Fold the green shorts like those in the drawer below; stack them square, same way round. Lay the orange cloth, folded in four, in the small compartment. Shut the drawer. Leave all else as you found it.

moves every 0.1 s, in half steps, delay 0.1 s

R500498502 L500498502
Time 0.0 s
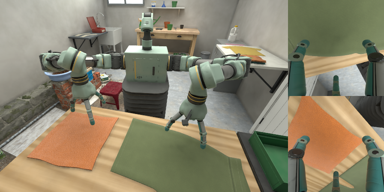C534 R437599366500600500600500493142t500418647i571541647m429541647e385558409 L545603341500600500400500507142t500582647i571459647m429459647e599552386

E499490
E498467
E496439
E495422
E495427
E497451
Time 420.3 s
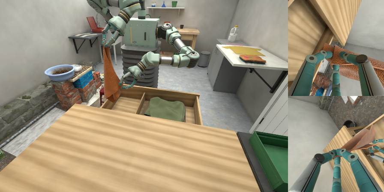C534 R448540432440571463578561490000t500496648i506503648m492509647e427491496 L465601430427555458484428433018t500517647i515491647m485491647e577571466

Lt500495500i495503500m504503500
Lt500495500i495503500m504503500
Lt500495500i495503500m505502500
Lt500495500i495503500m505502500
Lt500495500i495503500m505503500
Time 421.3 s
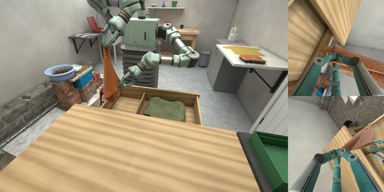C534 R448541432440571463578561490000t500496648i506503648m492509647e427491496 L465601430427555458484428433002t500508648i507497649m490494649e577571466

Lt500469478i464520464m539523464
Lt500466474i461522458m542525458
Lt500467475i461521459
hold
Li461520460
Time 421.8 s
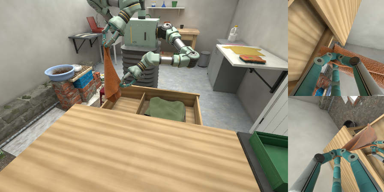C534 R448541432440571463578561490000t500496648i506503648m492509647e427491496 L465601430427555458484428433000t500506647i506498647m491494648e577570466

hold
hold
hold
hold
hold
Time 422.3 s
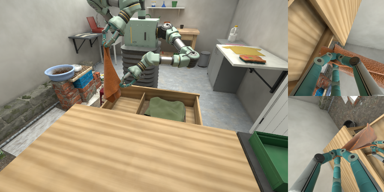C534 R448541432440571463578561490000t500496648i506503648m492509647e427491496 L465601430427555458484428433000t500506647i506498647m491493648e577571466

hold
hold
hold
hold
hold
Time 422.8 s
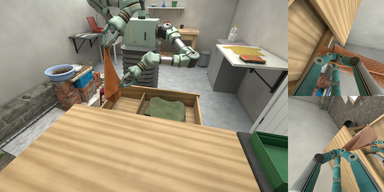C534 R448541432440571463578561490000t500496648i506503648m492509647e427491496 L465601430427555458484428433000t500506647i506498647m491493648e577571466

hold
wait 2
L499496502
R497498503502496501500 L504494501497500497500
R495498503505490503500 L508492500493502496500
R493500504507484504500 L514492499490504494500
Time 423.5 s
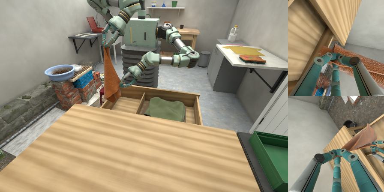C534 R448541432440571463578562491000t500496648i506503648m492509647e427491496 L465601430428555458483427433000t500506647i506498647m491493648e577570466

R491500504507482504500 L514492499490504492500
R493500504510480506500 L516490496490504492500
R491500504510478506500 L516486496489502490500
R491500504510476508500 L518486496489502490500
R491502504510474508500 L519484495489504490500
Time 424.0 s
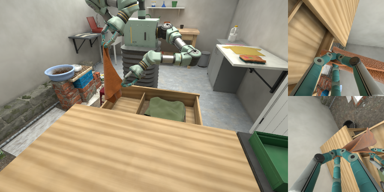C534 R447541432443571459576565506000t500496648i506504648m492509647e423491497 L469599429430556456477424440000t500506647i506498647m491494648e579567466

R491502504510474508500 L519484495489504490500
R491502504510474508500 L519482495487504489500
R489500505511472510500 L519482495487504487500e509470496
R489500505511470510500 L519480495487504487500e509468496
R487502505512468509500 L521478495487506487500m541525459e509464496
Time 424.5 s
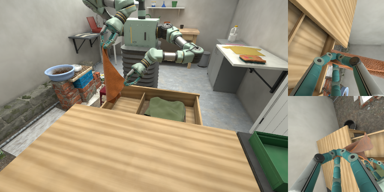C534 R445542432447571453568568526000t500496648i506504648m492509647e418490499 L473596427433557453469421447000t500506647i506498647m491494648e582561466

R489502505513468511500 L521476495487506487500
R489502505513466511500 L521476495486506485500
R489502505511466514500 L521474495486506485500
R487502505511466514500 L519474495486506485500
R487502505511464514500 L519472495486506483500
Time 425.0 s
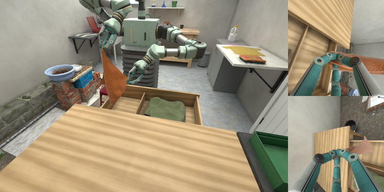C534 R443543432453571447553570548000t500496648i506504648m492509647e411491501 L478592425437559450459420457000t500506647i506498647m491494648e585554465

R486502503511464514500 L519470495486506483500
R484502504511464514500 L519468494486506483500
R485504506510462516500 L517468494488506482500
R485502506510462516500 L517466494488508482500
R487504505510462516500 L516466496488508482500
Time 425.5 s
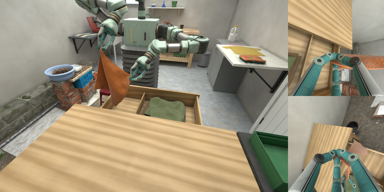C534 R441544432460571442529570565000t500496648i506504648m492508647e404491504 L483586423442562446447422467000t500506647i506498647m491494648e586546465

R486502503510462516500 L516466496486508483500
R486504503510462516500 L516464496488506482500
R486504503510462516500 L515464494487508480500
R484504504508462517500 L513462495487508480500
R486502503508462519500 L511462495487508480500e494454499
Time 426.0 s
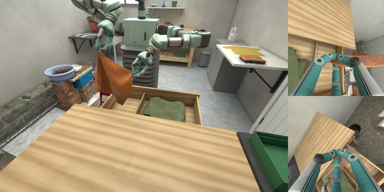C534 R438545432469571437501567575000t500496648i506504648m492508647e397492507 L487579422447564444435427478000t500506647i506498647m491494648e587537466

R487502505506462519500 L509460496488508482500
R487502505506462517500m538475462 L509460496490508482500
R487504505506462517500 L509462496490508482500
R486504503506464517500 L508462498492508481500
R486502503506464517500 L505462497490508482500
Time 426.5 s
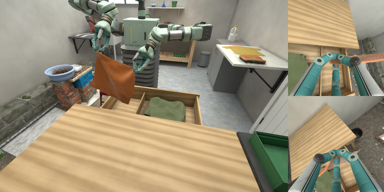C534 R436547432478571433471561574000t500496648i505504648m491508647e390493511 L489571420453566441425435488000t500506647i506498647m491494648e586528466

R488502503504464518500 L506460499492508483500
R488500503504466518500 L505462497492508483500
R488502503504466516500 L504462499492506483500
R488502503504468516500 L502464500492506483500
R488502503502470516500 L500462500492506485500
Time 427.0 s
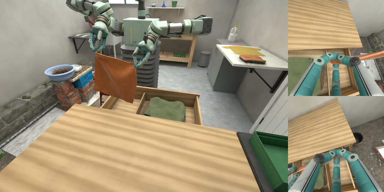C534 R433548432487571431445553565000t500496648i505504648m491508647e384495515 L490564419458568440417445496000t500506647i506498647m491494648e584520467

R488502503502470516500 L500464498494508485500
R491502504501472514500 L501466498494508485500
R491500504501472514500 L500466500494508485500
R493502504501474512500 L500468500493506487500
R490500502501476512500 L498470500495506489500
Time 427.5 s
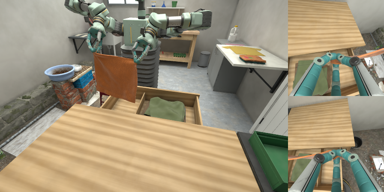C534 R431549432494571430427545552000t500496648i505504648m491507647e380497518 L490557418462569439411454503000t500506647i506498647m491495648e582513468

R492500502501476512500 L498472500495506489500
R492500502501478512500 L498472500495504489500
R492500502498480511500 L498474500495504489500e484474504
R493500504500482508500 L498474500496504491500e482474504
R495500503500484508500 L498478500498504492500
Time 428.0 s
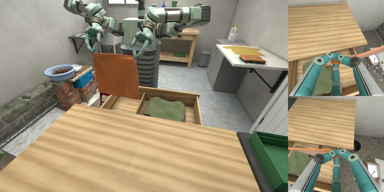C534 R430549432500571429416538539000t500496648i505504648m491507647e377499520 L490552418466570438408462508000t500506647i506498647m491495648e579508469

R497498503499488506500 L499484502
L500492502500502498500
hold
hold
hold
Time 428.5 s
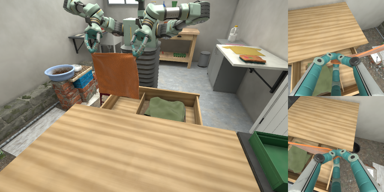C534 R429549432502571429412536533000t500496648i505504648m491507647e376499521 L489549418466571438407465510000t500506647i506498647m491495648e578506469

hold
hold
B502498500
B509490500
B520478501
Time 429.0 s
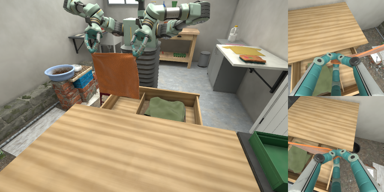C534 R429549432502571429412536533000t500496648i505504648m491507647e375499520 L489549418466571438407464510000t500506647i506498647m491495648e577506468

L493498497500500498500 B529467501
B532464501
B528468500
L501496506 B518479500
R518488514
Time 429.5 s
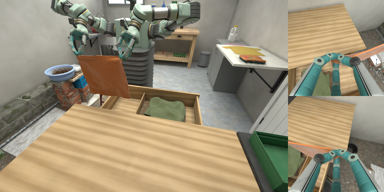C534 R409551421503571430413536533000t500496648i505504648m491507647e357499510 L469550406467572438407466510000t500506647i506498647m491495648e559506459

hold
hold
hold
hold
hold
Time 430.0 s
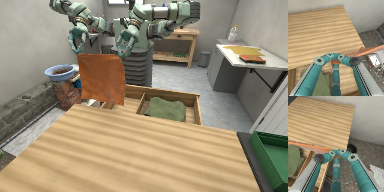C534 R413548423502570429412535532000t500496648i505504648m491507647e357499510 L473549409466570437407464510000t500506647i506498647m491495648e559506459

hold
hold
hold
hold
hold
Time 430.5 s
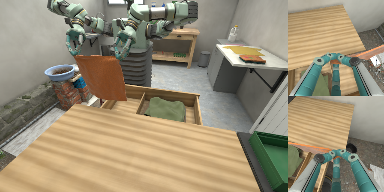C534 R410549422502571429412536533000t500496648i505504648m491507647e357499511 L471549408467571438407465510000t500506647i506498647m491495648e559506459

hold
R498500500
R498498502 L498498502
hold
hold
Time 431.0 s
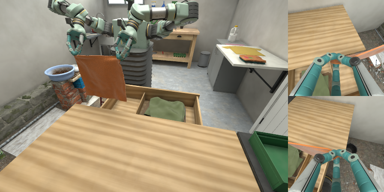C534 R410550422502571429413536533000t500496648i505504648m491507647e357499510 L471550407467571438407465510000t500506647i506498647m491495648e559506459

hold
hold
hold
hold
hold
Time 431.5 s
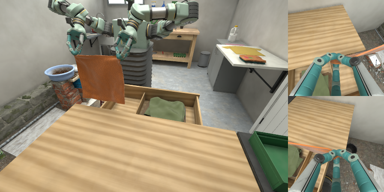C534 R411549422502571429412536533000t500496648i505504648m491507647e357499510 L471549407467571438407465510000t500506647i506498647m491495648e559506459

hold
hold
hold
hold
hold
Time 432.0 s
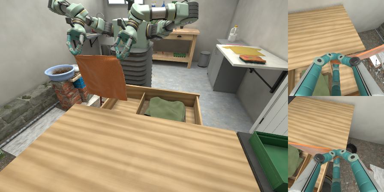C534 R411549422502571429412536533000t500496648i505504648m491507647e357499510 L471549408467571438407465510000t500506647i506498647m491495648e559506459

hold
hold
hold
hold
hold
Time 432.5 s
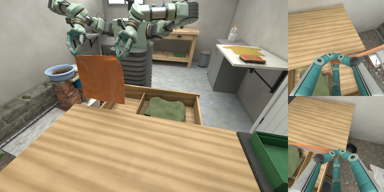C534 R411549422502571429412536533000t500496648i505504648m491507647e357499510 L471549408467571438407465510000t500506647i506498647m491495648e559506459

hold
hold
hold
hold
hold
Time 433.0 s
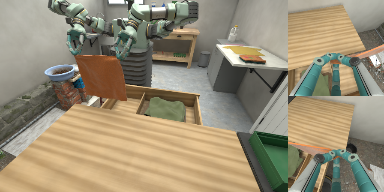C534 R411549422502571429412536533000t500496648i505504648m491507647e357499510 L471549408467571438407465510000t500506647i506498647m491495648e559506459

hold
hold
hold
hold
hold
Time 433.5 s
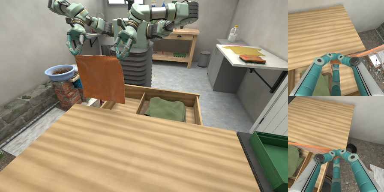C534 R411549422502571429412536533000t500496648i505504648m491507647e357499510 L471549408467571438407465510000t500506647i506498647m491495648e559506459

hold
hold
hold
hold
hold
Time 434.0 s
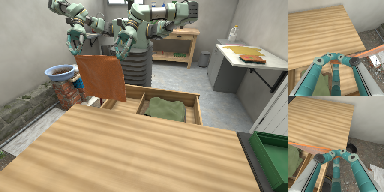C534 R411549422502571429412536533000t500496648i505504648m491507647e357499510 L471549408467571438407465510000t500506647i506498647m491495648e559506459

R501498504 L501498504
R501500504 L501500504
R501502504 L501502506
R501504504 L501504506
R501508506 L501508506
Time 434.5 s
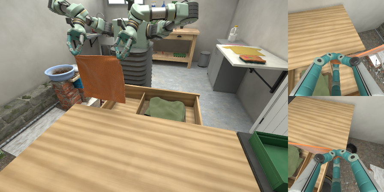C534 R411550422502571429413536533000t500496648i505504648m491507647e357499510 L471550408467571438407465510000t500506647i506498647m491495648e559506459

R502512508 L501512506
R502516508 L501516506
R502518508 L502518508
R502518508 L502518508
R502520508 L502518508
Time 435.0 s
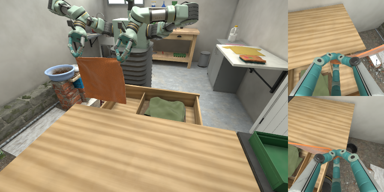C534 R411553423502571429412536533000t500496648i505504648m491507647e356501510 L471553409467571438407465510000t500506647i506498647m491495648e560508458

R503520505 L501520506
R503524505 L501522506
R503524505 L501524506
R501526504 L501526504
R501524504 L501524504
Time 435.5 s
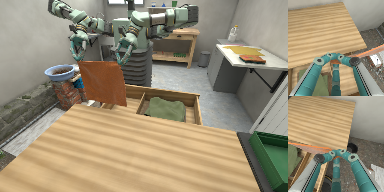C534 R412559424502571429413536533000t500496648i505504648m491507647e356504508 L471559410467571438407465510000t500506647i506498647m491495648e560511457

R500522502 L500522502
R500522498 L499522496
R495522489 L497522488
R493522477 L495522477
R492520465 L492518467
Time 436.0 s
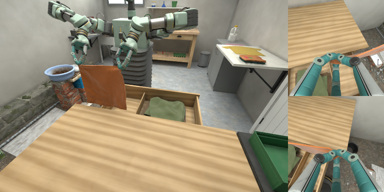C534 R411564422502571429413536533000t500496648i505504648m491507647e356507506 L470564408467571438407465510000t500506647i506498647m491495648e559515456

R491514461 L491514461
R491508459 L491508459
R489502461 L491502459
R491498459e516506480 L491500459
R491498459 L491496459
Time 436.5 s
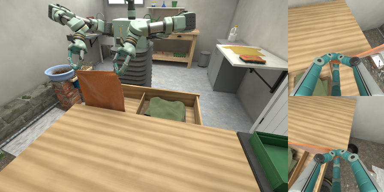C534 R409567414502571429413536533000t500496648i505504648m491507647e358510502 L468567399467571438407465510000t500506647i506498647m491495648e555518453

R490498457 L490498457
R488498456 L490498455
R489498453 L489498453
R489498453 L489498453
R490500455 L490498455
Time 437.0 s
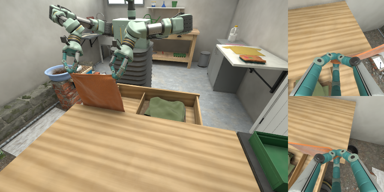C534 R407567403502571429412536533000t500496648i505504648m491507647e361512498 L466567389467571438407465510000t500506647i506498647m491495648e550519451

R490500457 L490500457
R488500458 L490500457
R488502456 L490502455
R489506453 L491504453
R490508455 L490508455
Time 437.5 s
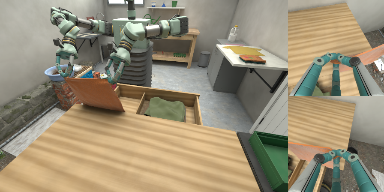C534 R404568393502571429412536533000t500496648i505504648m491507647e365515493 L463568379467571438407465510000t500506647i506498647m491495648e544522449

R491510459 L493510459
R490512465 L492512465
R491516469 L493518469
R494524473 L494522473
R494528475 L494526475
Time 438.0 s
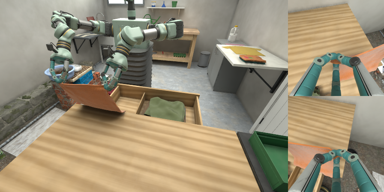C534 R402572384502571429412536533000t500496648i505504648m491507647e369520488 L461572370467571438407465510000t500506647i506498647m491495648e538526447

R495532479 L495532479
R495534479 L496534481
R494534481 L498534482
R496532482 L498532482
R496530484 L496530484
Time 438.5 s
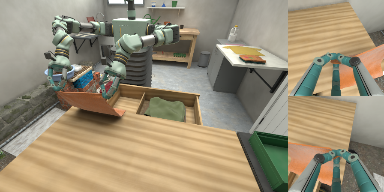C534 R401579379502571429412536533000t500496648i505504648m491507647e372526485 L460579364467571438407465510000t500506647i506498647m491495648e534532446

R497526486 L497528486
R495526489 L497524486
R497524488 L499524486
R498524490 L497524488
R498522490 L498522490
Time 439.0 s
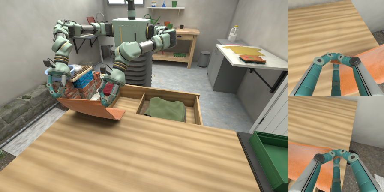C534 R400586375502571429412536533000t500496648i505504648m491507647e375531482 L459585360467571438407465510000t500506647i506498647m491495648e530537445

R498518492 L498520492
R497516495 L499514494
R499514496 L499512496
R499512496 L499514496
R502512498 L502514498
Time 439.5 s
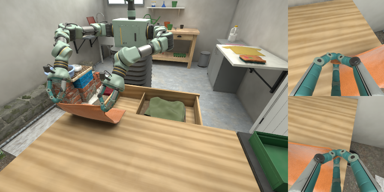C534 R399590372502571429412536533000t500496648i505504648m491507647e377535481 L459590358467571438407465510000t500506647i506498647m491495648e528540445

R500512498 L500512498
R500508500 L502506500
R500504500 L500502500
R500500502 L500500502
R499500504 L501500504
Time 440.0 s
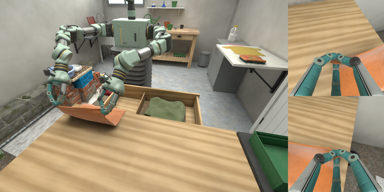C534 R399593371502571429412536533000t500496648i505504648m491507647e378537480 L458592357467571438407465510000t500506647i506498647m491495648e526541445

R501500504 L501500504
hold
R501498504
hold
hold
hold
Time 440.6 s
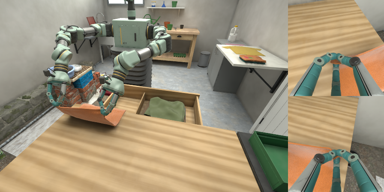C534 R399593371502571429412536533000t500496648i505504648m491507647e378537480 L458593357467571438407465510000t500506647i506498647m491495648e526542445

hold
R501496506 L503496505
hold
hold
L503496505
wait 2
L501496504
R501494504 L500494502
R500492500 L500492500498500500500
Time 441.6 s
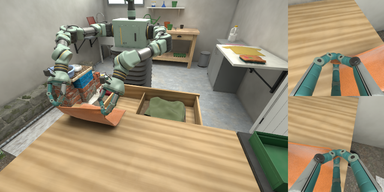C534 R399593371502571429412536533000t500496648i505504648m491507647e378537480 L458593357467571438407465510000t500506647i506498647m491495648e526542445

R500488498 L500488498
R499486494 L499486494
R499484494498500500500 L498484492498500502500
R498482490 L498482490
R496480491496500501500 L498482490
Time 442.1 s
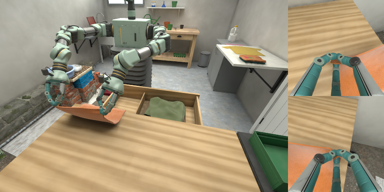C534 R398591369502570429412536532000t500496648i505504648m491507647e380537479 L458591354466570437407464510000t500506647i506498647m491495648e525541445

R495480489 L498480490496500501500
R496480491 L498480490
R498480490498502500500 L498480490
R498482492 L498480490498500500500
R498484492496500501500 L500482492498500500500
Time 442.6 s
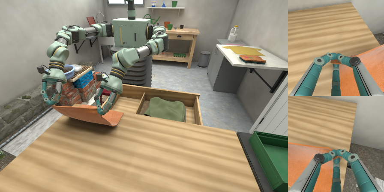C534 R398587365502569428413536533000t500496648i505504648m491507647e383537478 L457587351466569436407464511000t500506647i506498647m491495648e521541445

R499486494 L499486496
R500488498 L500488500
L500492502498500500500
hold
L501496504
